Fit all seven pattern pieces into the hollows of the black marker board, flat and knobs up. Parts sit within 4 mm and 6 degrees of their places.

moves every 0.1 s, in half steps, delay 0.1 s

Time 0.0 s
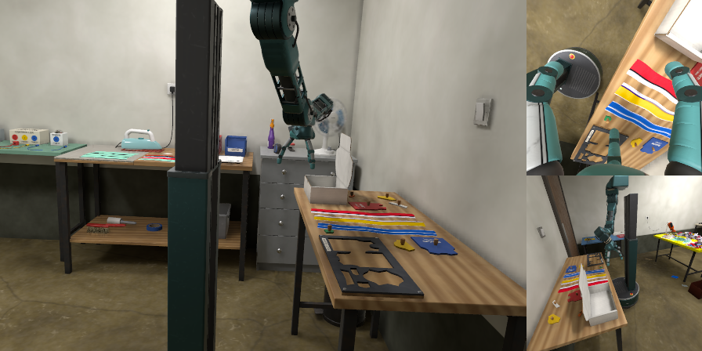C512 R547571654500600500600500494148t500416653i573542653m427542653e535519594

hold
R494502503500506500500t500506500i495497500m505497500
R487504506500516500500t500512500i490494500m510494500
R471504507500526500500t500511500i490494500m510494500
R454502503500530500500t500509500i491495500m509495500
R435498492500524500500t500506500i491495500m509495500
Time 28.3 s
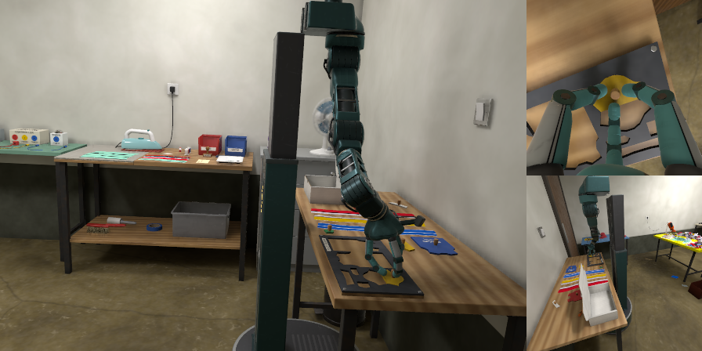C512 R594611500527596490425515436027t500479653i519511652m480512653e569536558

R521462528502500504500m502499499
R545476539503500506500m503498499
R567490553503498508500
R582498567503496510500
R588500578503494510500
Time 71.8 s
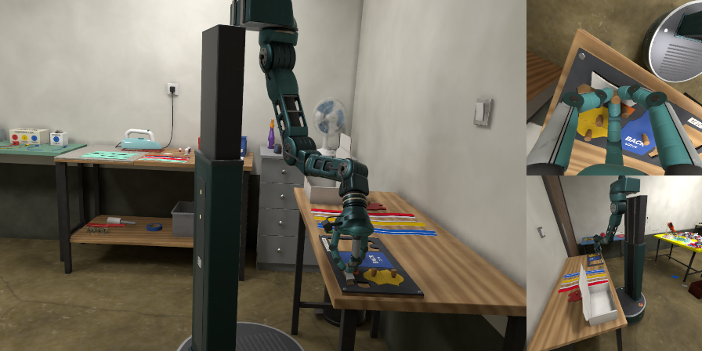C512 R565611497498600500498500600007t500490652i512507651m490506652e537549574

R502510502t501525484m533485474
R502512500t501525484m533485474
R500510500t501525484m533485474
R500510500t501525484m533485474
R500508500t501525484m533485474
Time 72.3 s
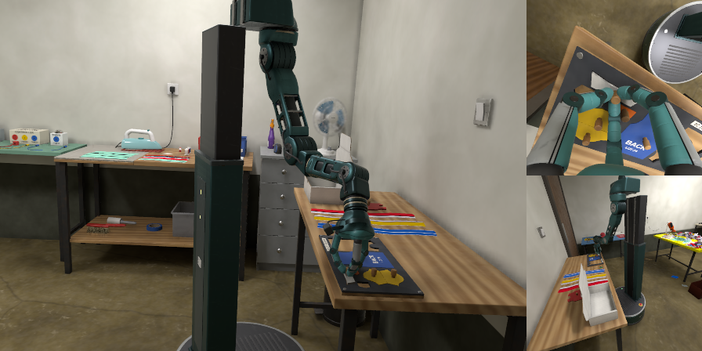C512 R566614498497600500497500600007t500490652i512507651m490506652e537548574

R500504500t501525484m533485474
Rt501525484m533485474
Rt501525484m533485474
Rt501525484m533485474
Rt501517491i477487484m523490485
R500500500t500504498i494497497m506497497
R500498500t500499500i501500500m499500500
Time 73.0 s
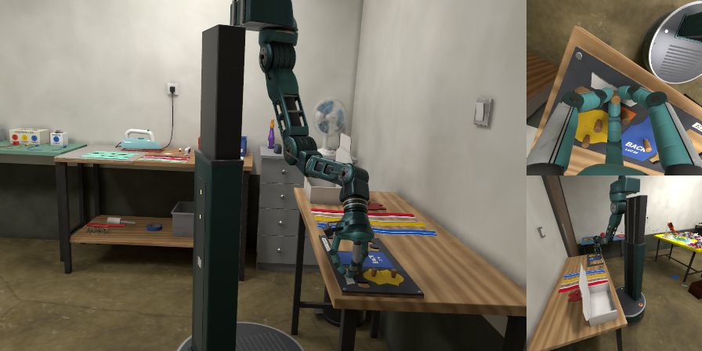C512 R566614498497600500497500600008t500489652i512507652m489506652e537548574

Rt500499500m499501500
Rt500499500i501501500m499501500
Rt500498499i501501499m499501499
Rt500493500i505503500m495503500
Rt500492500i506503500m495503500
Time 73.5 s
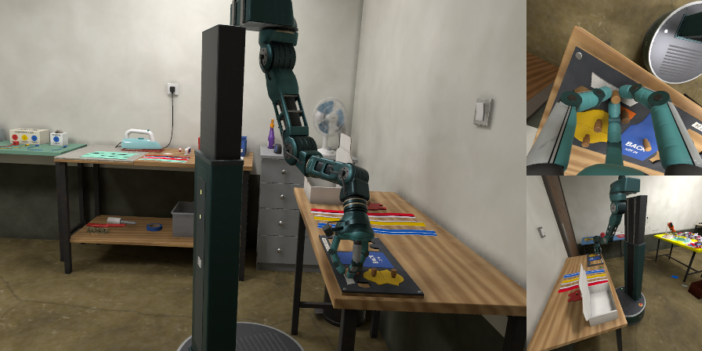C512 R566614498497600500497500600016t500485652i515509652m487508652e537548574

Ri504502501
Rt500498500i501500500
R500488500
R500472502
R505462507504504500500i499500500
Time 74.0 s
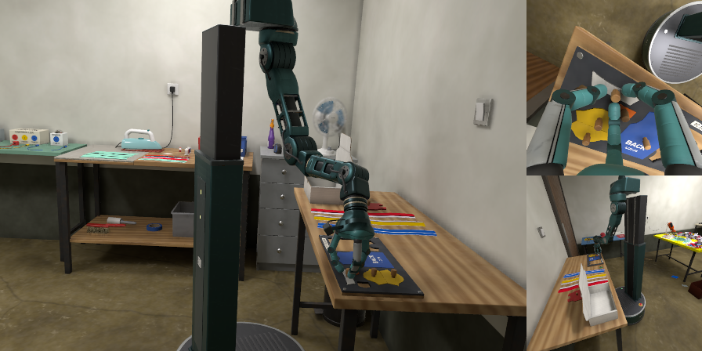C512 R566611498497600500497500600025t500479652i518511652m482510652e537549574

R510460519508510497500
R520468534511520495500
R528484549515530494500
R539498560517540492500
R546506565519548492500
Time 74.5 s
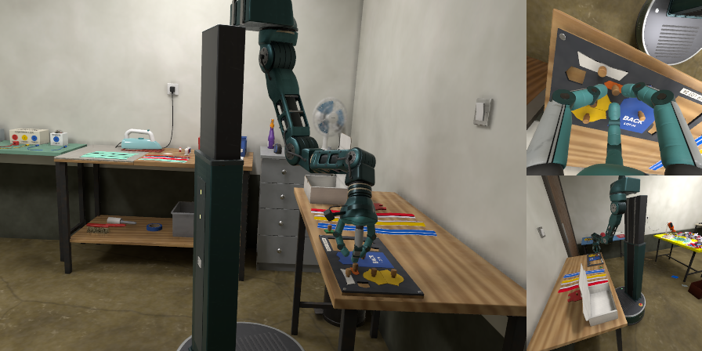C512 R572605508504599510518490598025t500480652i518510652m482510652e539549576

R550508569519552492500
R554506566515552490500
R560504561511550491500
R561502559509548491500
R563502557507548491500
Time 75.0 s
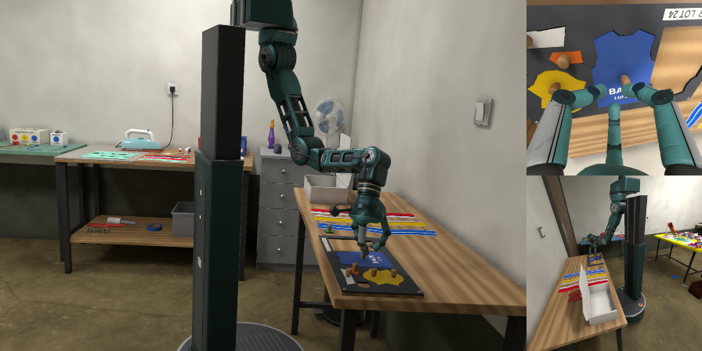C512 R587606525519597517558475578025t500480652i518510652m482510652e545549580

R565502555505546489500
R565500555505546489500
R567500555503544490500
R565500555503542490500
R563498553501542490500
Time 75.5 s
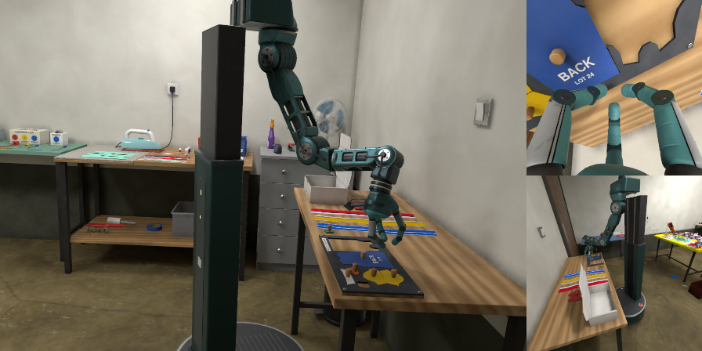C512 R605606539533594509581467548025t500480652i518510652m482510652e550549585

R561498555501542490500
R559498558501540490500
R555500558503538490500
R553498558503538488500
R551498560503538490500
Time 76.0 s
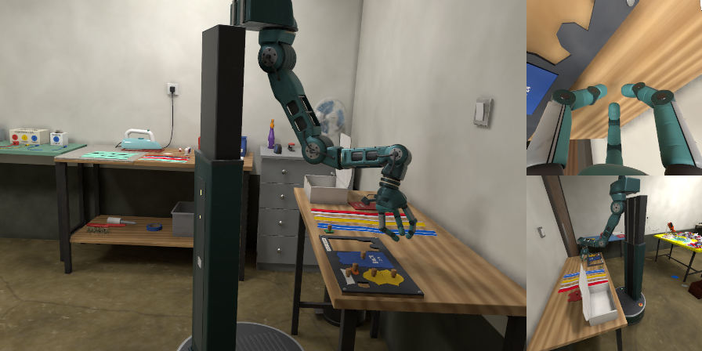C512 R620606554543590496590459516025t500480652i518510652m482510652e555549592

R548498563503538490500
R544498565503538492500
R540498568505536491500
R538498568505536491500
R536498570505536491500
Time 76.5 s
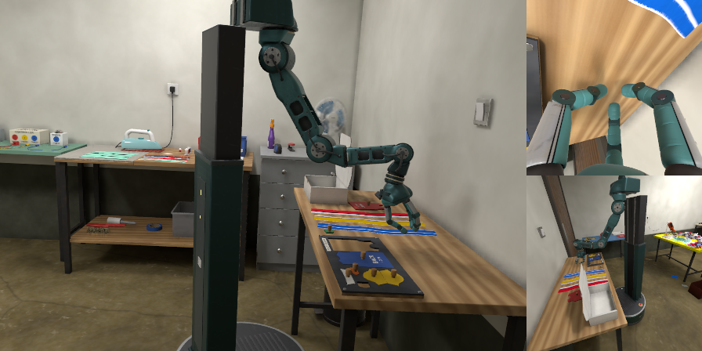C512 R632606571546587483586452484025t500480652i518510652m482510652e558549600

R533500573507538491500
R529500575509538493500
R523500576511538495500
R521500578511538495500
R519500580511540495500
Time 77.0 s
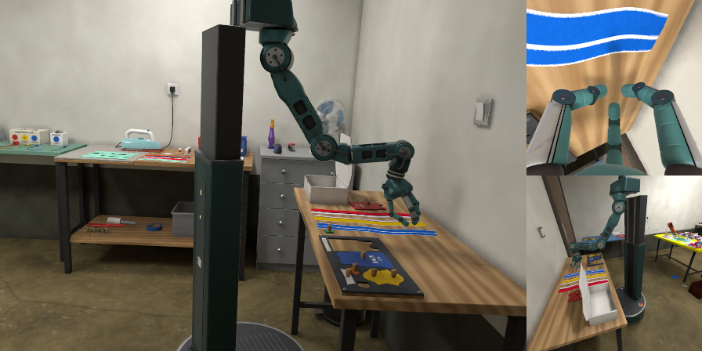C512 R639606591543586474572449453025t500480652i518510652m482510652e562548607

R516500583513540494500
R512502585516540496500
R508502586516542498500
R504500584516544498500
R502500586518546498500
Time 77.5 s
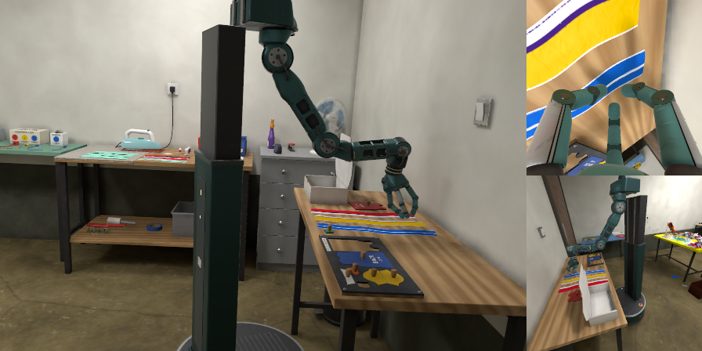C512 R642606613535589470547456424025t500480652i518510652m482510652e564547615

R498502585518546500500
R496500585518546502500
R494500585518546502500
R492500586518548502500
R487498582519548504500
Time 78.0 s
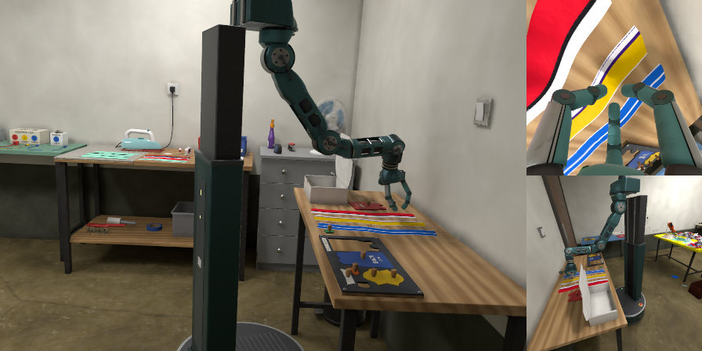C512 R641606636521594472510470405025t500480652i518510652m482510652e565545623

R485496580519548504500
R483498579517548504500
R481498579516548502500
R479496577516546502500
R475494577517544504500
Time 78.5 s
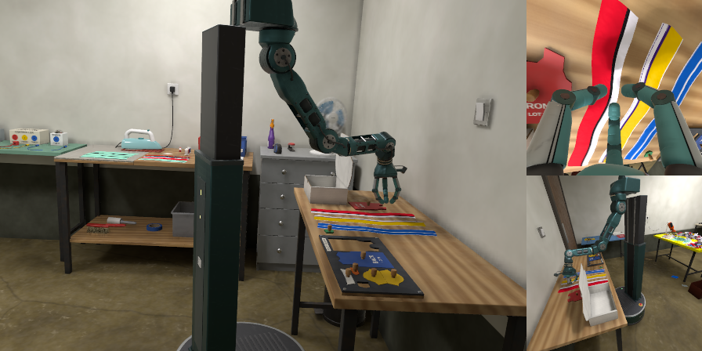C512 R636606657508598481469484406025t500480652i518510652m482510652e563545630

R475494577519544504500
R473498578518542502500
R474502571518538502500
R477504565516532502500
R482506550514526500500
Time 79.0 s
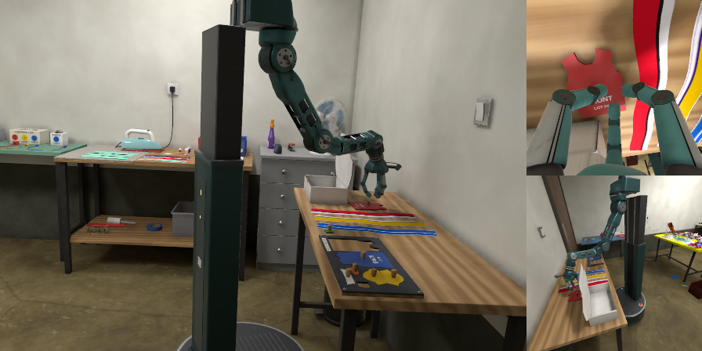C512 R629605677501600495438496422025t500480652i518510652m482510652e559547636

R486508536510518501500
R492506519506510501500
R499502508
hold
hold
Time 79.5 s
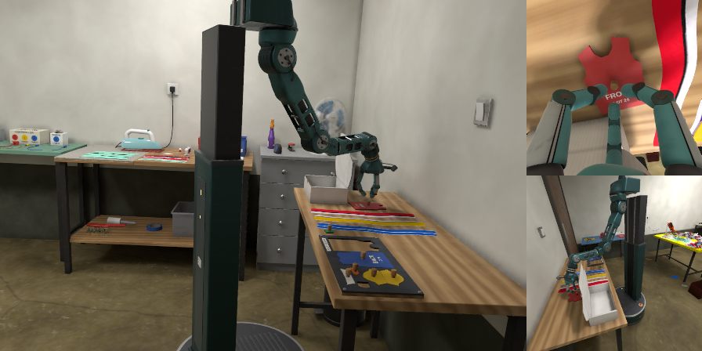C512 R627606683500600500431500428025t500480652i518510652m482510652e558547637

R500520498
R500538498
R500540498
R500530498t500502500i498499500m502499500
R500520498t500504500i496498500m504498500
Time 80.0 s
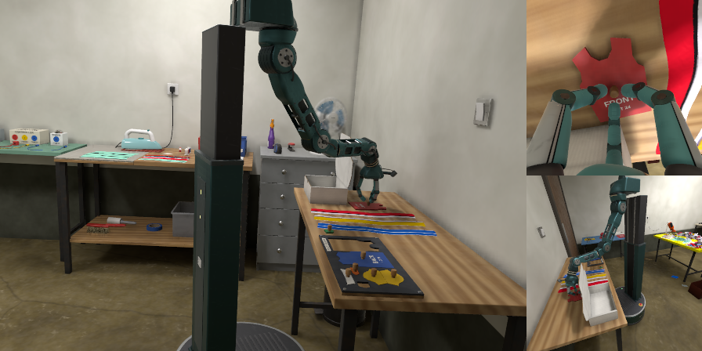C512 R627614682500600500431500428024t500480652i518510652m482510652e558547638

R500512500t500504500
Rt500504500i496498500m504498500
R500502500t500504500i496498500m504498500
Rt500504500i496498500m504498500
Rt500504500i496498500m504498500
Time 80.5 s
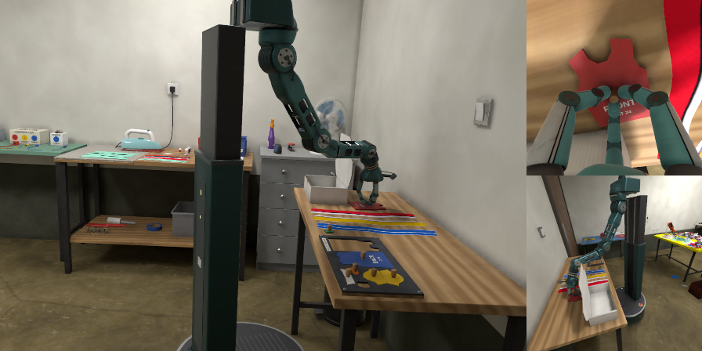C512 R628615682500600500431500428012t500486653i512507653m488507653e559546638

Rt500501500i499500500m501500500
Rt500510495i487492492m513492492
R500498500t500520488i475485481m526485481
R500480500t500527482i468481472m533481472
R500460500
R501446492i469482474m531482473
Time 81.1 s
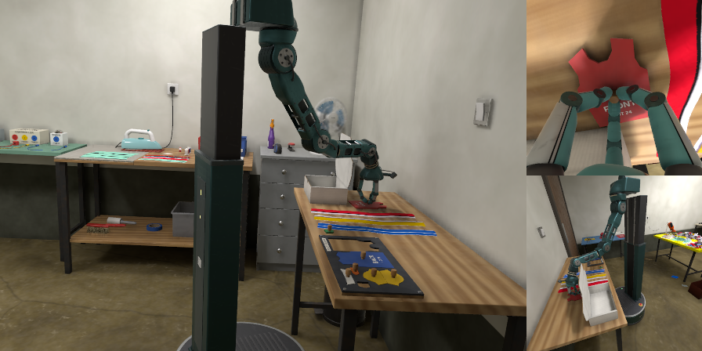C512 R627611682500600500431500428008t500488651i510506651m490506652e558547637

R504442481
R506454467
R504472451500502500500
R504488431
R502494415
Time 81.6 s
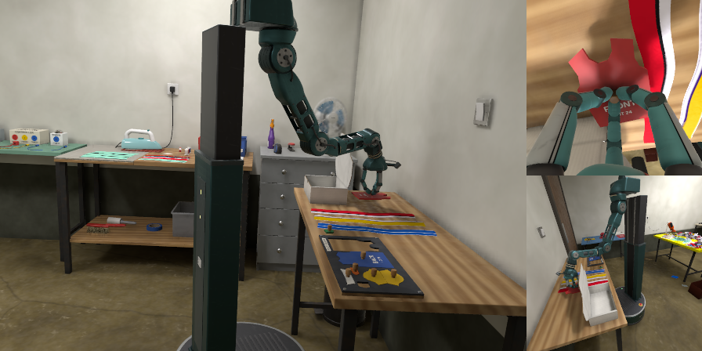C512 R629602672500600500430500428007t500488651i510506651m490506651e556550632

R492500398
R479500386500496500500
R462502382500492500500
R450504385498490502500
R443506388498488502500
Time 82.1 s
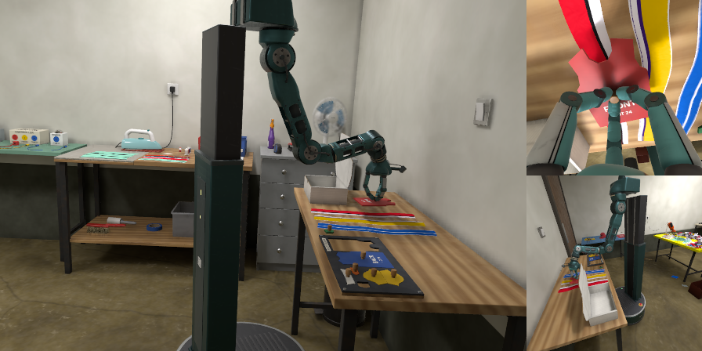C512 R621602643500600500434501425007t500488651i510506651m490506651e545556619

R441504392498488500500
R441502390498492500500
R445500388500496502500
R452500385500500502500
R458500382498504502500
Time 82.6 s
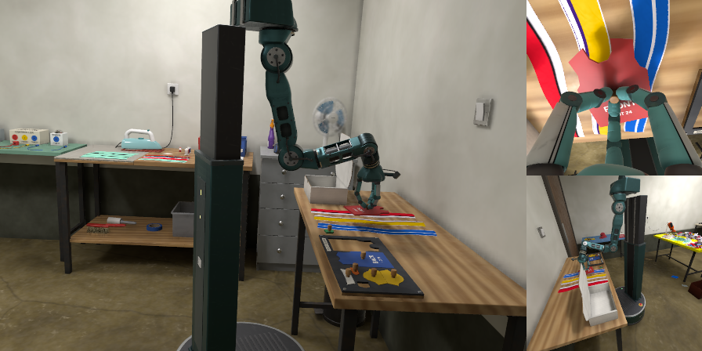C512 R607602613501600501438501421007t500488651i510506651m490506651e532560611

R462500380498508502500
R464500379498512500500
R464500379498514500500
R460500380498514502500
R456498382498512502500
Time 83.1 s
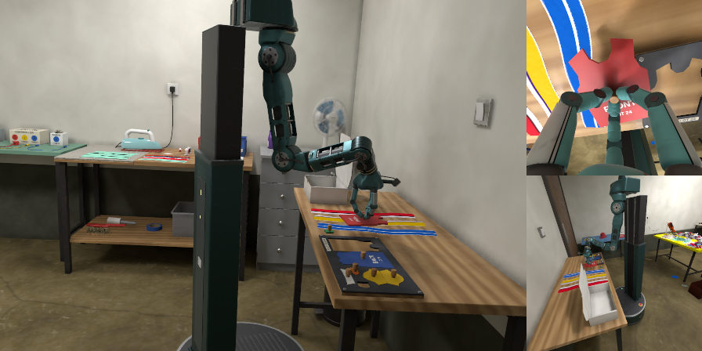C512 R596602582501600501431501428007t500488651i510506651m490506651e530560605

R450500387498510502500
R452502401498508502500
R456508417498506502500
R465520442498504500500
R478528464498504500500
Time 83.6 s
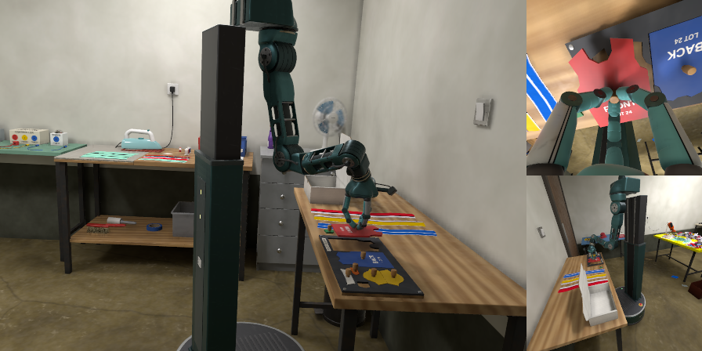C512 R584604558501600500427501432007t500488651i510506651m490506651e530558597

R490534485
R498532496
R500522502
hold
R500500500
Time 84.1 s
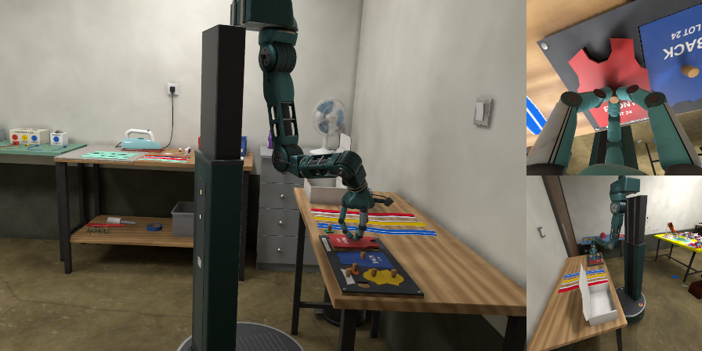C512 R583611556500600500426500433007t500488651i510506651m490506651e530559597

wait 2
R500504500502500502500
R502510500502500504500
R502512500
R500510500
R500508500
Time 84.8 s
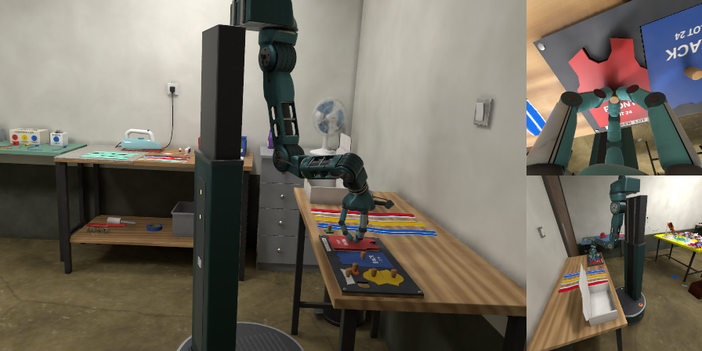C512 R583612556498600501426499433007t500488651i510506651m490506651e530558596

R500508500
R500506500
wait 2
R500500500t500513493i483490489m517490489
R500498500t500499500i499500500m501500500
Ri501500500m499500500
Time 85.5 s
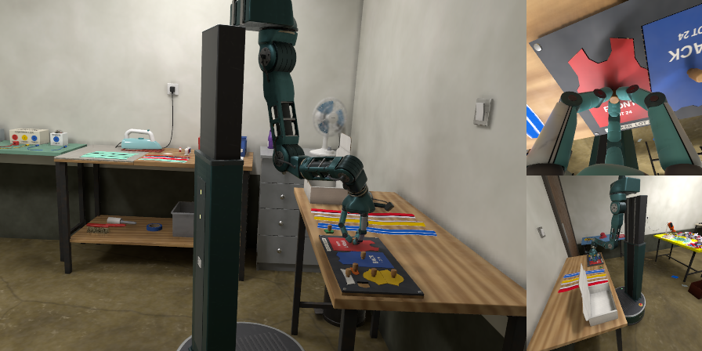C512 R583614556499600501426499433008t500488652i511506651m489506652e530558596

Rt500499500i501501500m499501500
Rt500499499i501501499m499501499
Rt500498499i502501499m498501499
Rt500494500i505503500m495503500
hold
R500496500t500496501i504502501
R500482500
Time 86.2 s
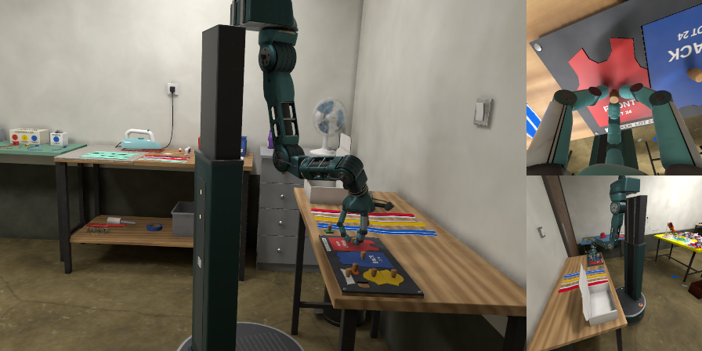C512 R583613556498600501426499433023t500480652i517510652m483510652e530558596

R498468502
R495460513
R490460531500498500500
R482468556
R473482576500498500500
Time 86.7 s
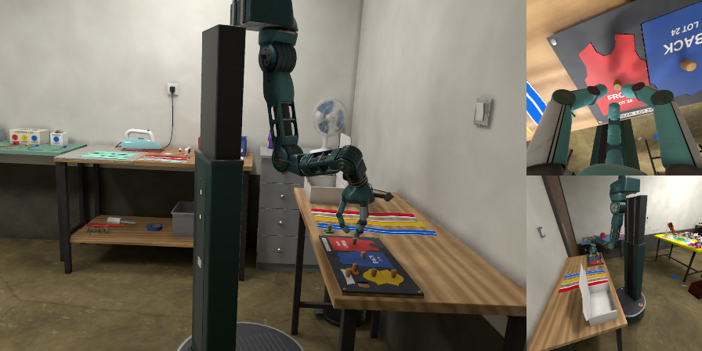C512 R581605561499600500426499432024t500479652i518510652m482510652e527560601

R467494595500496498500
R462502603500494498500
R463510597500494500500
R467514582500494500500
R475514561502494500500
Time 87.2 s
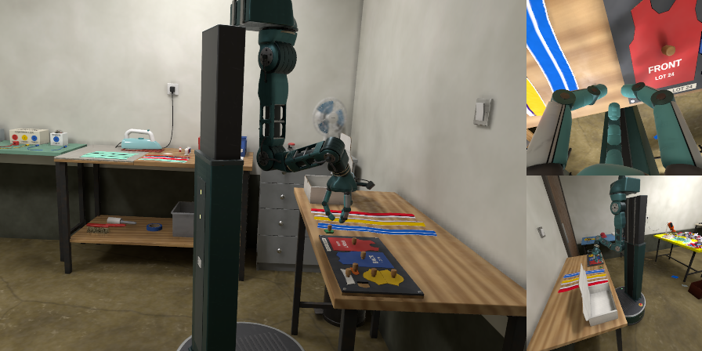C512 R572604585499600499429499429024t500479652i518510652m482510652e512561618

R483512540502496500500
R492506519
R499502506500498500500
hold
hold
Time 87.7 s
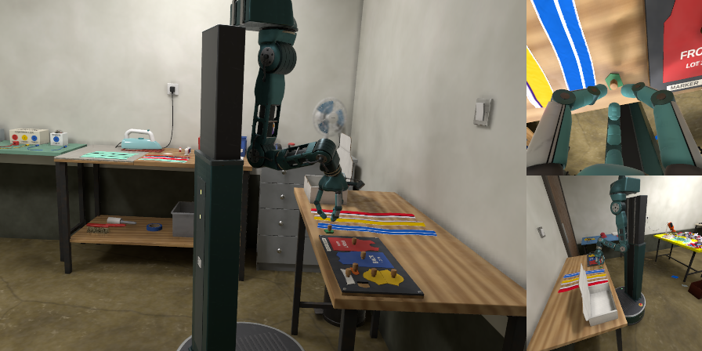C512 R570606593500600500431500427025t500479652i518510652m482510652e508561621

R500520500
R500538500
R500540500
R500532500t500502500i498499500m502499500
R500520500t500504500i497498500m504498500
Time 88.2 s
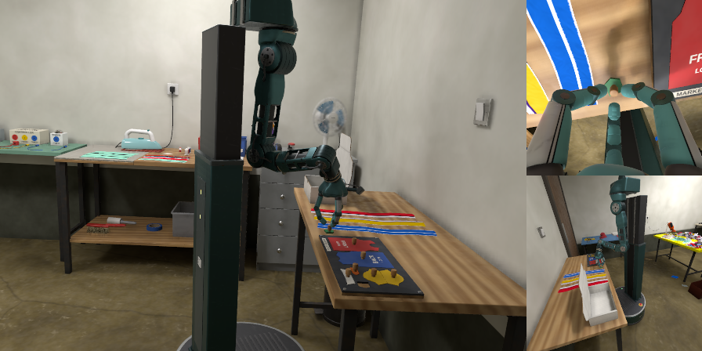C512 R570613593500600500431500427024t500479652i518510652m482510652e507560622

R500512500t500504500
Rt500504500i496498500m504498500
Rt500504500i496498500m504498500
Rt500504500m504498500
Rt500504500i496498500m504498500
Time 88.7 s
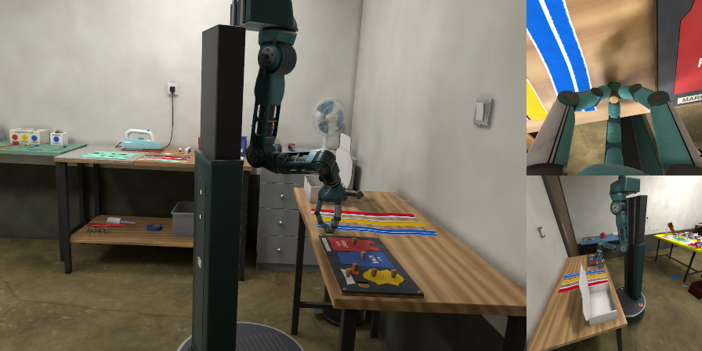C512 R570615593500600500431500427013t500485652i513508652m487507652e507560622

Rt500501499i499499499m501499499
Rt500510494i486492491m514492491
R500498500t500520488i475485481m526485481
R500480500t500526483i468481473m532481473
R500460498500502500500i469482474
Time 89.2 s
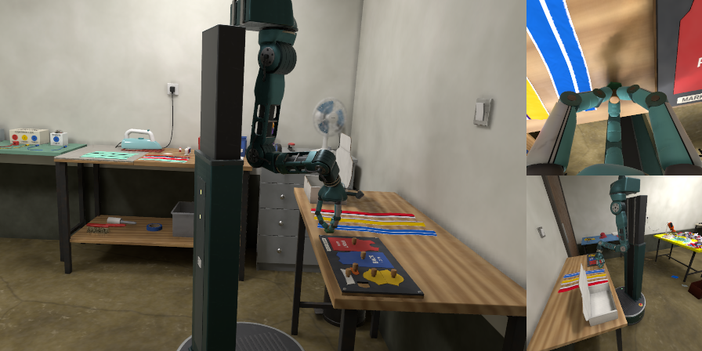C512 R570614593500600500431500427008t500488651i511506651m490506651e507560622

R503446488500508500500
R507444475500516500500
R511458452500530500500
R514476432500542500500
R514490412500552500500
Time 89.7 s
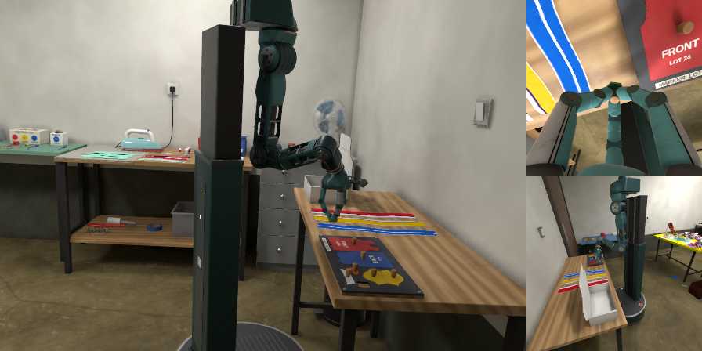C512 R572602583500600500418500443007t500488651i511506651m490506651e512561619

R510498398500560500500
R507500388500564500500
R506500382500562500500
R504500379498560500500
R504502377498560502500
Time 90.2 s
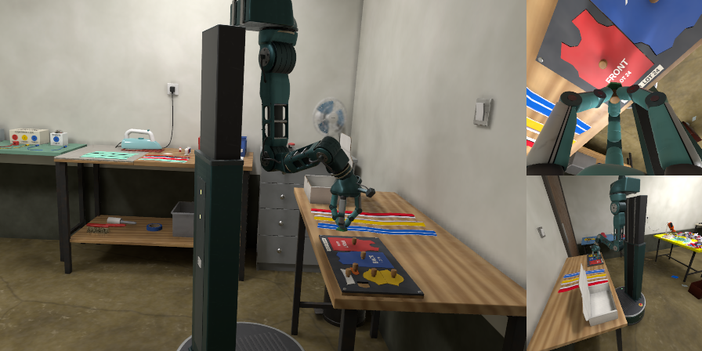C512 R574602554500600501400500495007t500488651i511506651m490506651e521561606

R504502377498558502500
R503500375498556500500
R503500375498554500500
R503500375498550500500
R502500379496548500500
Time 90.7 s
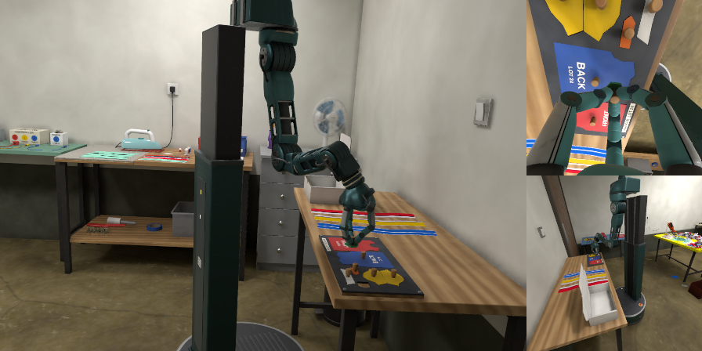C512 R574602521500600502410499544007t500488651i511506651m490506651e530556586

R503500385496546500500
R500500395498542500500
R499500405498536500500
R499502420498530500500
R499508438498524500500
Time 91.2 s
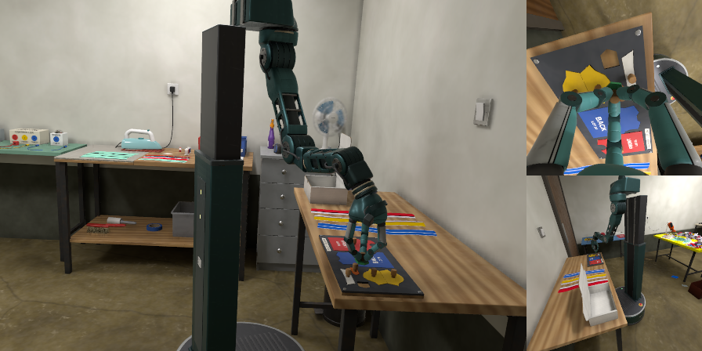C512 R574603494500600501432499573007t500488651i511506651m490506651e536545567

R499518458498516500500
R499528476498510500500
R499534490
R500532498
R500520500
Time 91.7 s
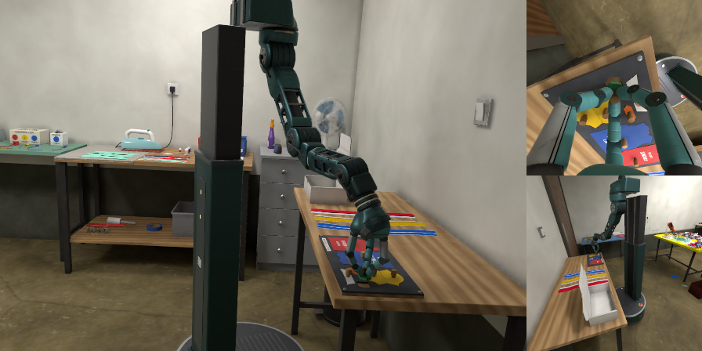C512 R573610488500600501438500579007t500488651i511506651m490506651e538540561

hold
hold
hold
R500506502
R500512502
R502514502
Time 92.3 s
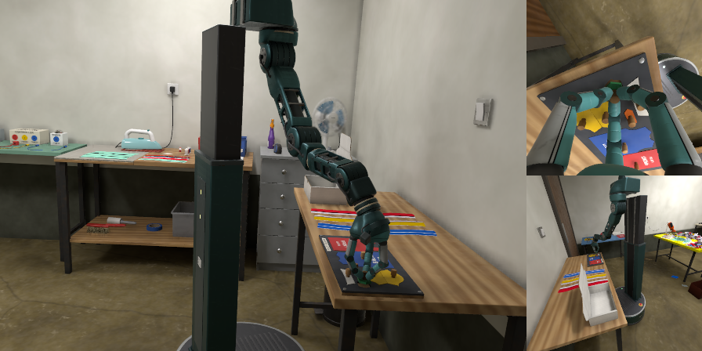C512 R573611488500600500438500579007t500488651i511506651m490506651e538540561

R502510500
R500510500
R500508500
R500506500
hold
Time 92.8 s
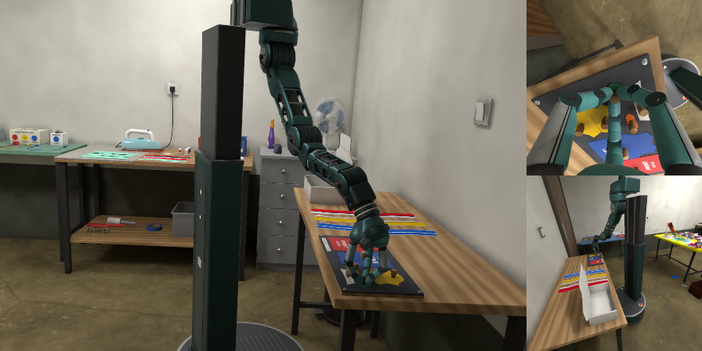C512 R574614488500600500438500579007t500489651i511506651m490506651e539539560

hold
R500500500t500518489i475486482m525487482
Rt500506497i491495495m509495495
Rt500499500i501500500m499500500
Rt500499500
R500500502t500499500i501501500m499501500
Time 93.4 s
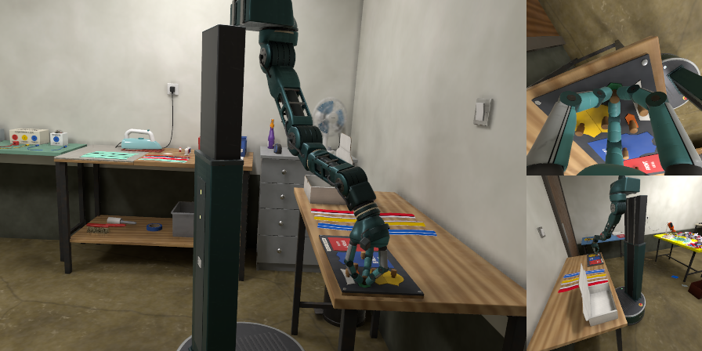C512 R574614488500600500438500579012t500486651i513507652m488507652e539539561

Rt500498500i501501500m499501500
Rt500496500i503502500m497502500
Rt500496499i503502499
R500498500t500498500i502501500m497502500
R500484500t500498500i502501500m497502500
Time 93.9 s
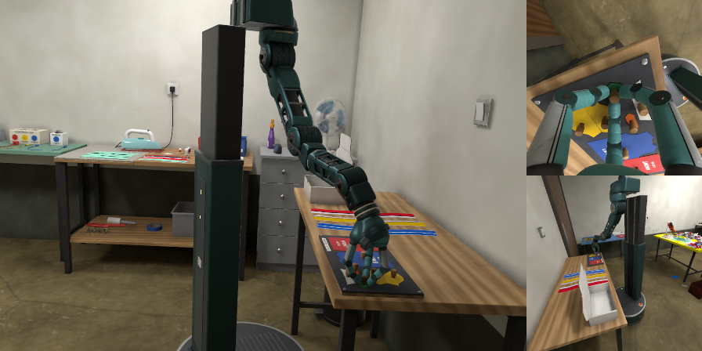C512 R574614488500600500438500579019t500482651i516509651m485509652e538539561

R500466500t500498501i502501501
R498446502m498501501
R497434506t500496501i503502501m496502501
R495430511t500491501i508505501m492505501
R492434517t500486500i512507500m488507500
